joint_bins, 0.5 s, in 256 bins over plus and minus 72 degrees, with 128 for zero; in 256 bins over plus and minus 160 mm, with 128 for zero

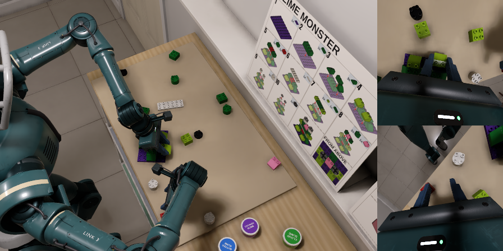R joints 98 59 -113 103 -64 79 -105, 379 -244 66, -34 26 -91, 60 80 1, 47. L joints 100 7 -113 100 -109 56 72, 454 -71 59, 36 -21 -91, -50 -87 0, 30. Torso joints 395. Base. Camera 241 -759 1242, 23 51 -83, 89 -45 -4

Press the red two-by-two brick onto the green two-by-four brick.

130 126 124 128 120 143 85 110 127 128 128 128 127 128 129 43 127 128 128 128
